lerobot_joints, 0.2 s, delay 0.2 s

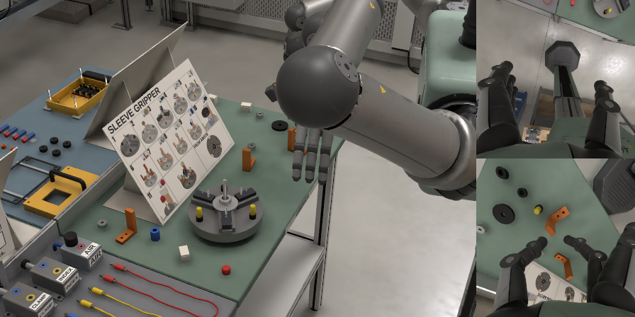R joints 95 74 -117 99 -69 -1 -14, 444 -478 119, -1 1 -100, -62 79 1, 26, tips 0 -23 145, 23 102 129, 0 21 147, -23 103 129. L joints 133 38 -87 140 -80 44 -73, 311 128 439, 0 0 -100, 0 -100 0, 126, tips 0 76 145, 23 -74 147, 0 -74 147, -23 -74 147. Torso joints 873. Base. Camera 212 1094 1119, 20 -78 -59, -97 -24 -1
{"right_j1.pos": 95.3, "right_j2.pos": 73.8, "right_j3.pos": -116.7, "right_j4.pos": 98.7, "right_j5.pos": -68.6, "right_j6.pos": -1.2, "right_j7.pos": -14.0, "right_grip.pos": 21, "right_thumb_x.pos": 0.0, "right_thumb_y.pos": -22.8, "right_thumb_z.pos": 144.9, "right_index_x.pos": 23.0, "right_index_y.pos": 102.4, "right_index_z.pos": 129.4, "right_middle_x.pos": 0.0, "right_middle_y.pos": 21.0, "right_middle_z.pos": 146.7, "right_ring_x.pos": -23.0, "right_ring_y.pos": 102.7, "right_ring_z.pos": 129.2, "left_j1.pos": 133.4, "left_j2.pos": 38.4, "left_j3.pos": -87.2, "left_j4.pos": 140.2, "left_j5.pos": -80.3, "left_j6.pos": 44.3, "left_j7.pos": -73.3, "left_grip.pos": 100, "left_thumb_x.pos": 0.0, "left_thumb_y.pos": 75.7, "left_thumb_z.pos": 144.9, "left_index_x.pos": 23.0, "left_index_y.pos": -74.1, "left_index_z.pos": 146.5, "left_middle_x.pos": 0.0, "left_middle_y.pos": -74.1, "left_middle_z.pos": 146.5, "left_ring_x.pos": -23.0, "left_ring_y.pos": -74.1, "left_ring_z.pos": 146.5, "t1.pos": 873.4, "forward.pos": 0.0, "left.pos": 0.0, "turn_left.pos": 0.0}

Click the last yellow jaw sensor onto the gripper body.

{"right_j1.pos": 93.5, "right_j2.pos": 73.8, "right_j3.pos": -122.3, "right_j4.pos": 89.6, "right_j5.pos": -61.4, "right_j6.pos": 1.2, "right_j7.pos": -23.9, "right_grip.pos": 21, "right_thumb_x.pos": 0.0, "right_thumb_y.pos": -23.1, "right_thumb_z.pos": 144.8, "right_index_x.pos": 23.0, "right_index_y.pos": 101.6, "right_index_z.pos": 130.1, "right_middle_x.pos": 0.0, "right_middle_y.pos": 21.1, "right_middle_z.pos": 146.7, "right_ring_x.pos": -23.0, "right_ring_y.pos": 102.7, "right_ring_z.pos": 129.4, "left_j1.pos": 133.6, "left_j2.pos": 38.5, "left_j3.pos": -87.2, "left_j4.pos": 140.0, "left_j5.pos": -80.6, "left_j6.pos": 44.6, "left_j7.pos": -73.6, "left_grip.pos": 100, "left_thumb_x.pos": 0.0, "left_thumb_y.pos": 75.8, "left_thumb_z.pos": 144.9, "left_index_x.pos": 23.0, "left_index_y.pos": -74.1, "left_index_z.pos": 146.5, "left_middle_x.pos": 0.0, "left_middle_y.pos": -74.1, "left_middle_z.pos": 146.5, "left_ring_x.pos": -23.0, "left_ring_y.pos": -74.1, "left_ring_z.pos": 146.5, "t1.pos": 871.6, "forward.pos": 0.0, "left.pos": 0.1, "turn_left.pos": 0.0}
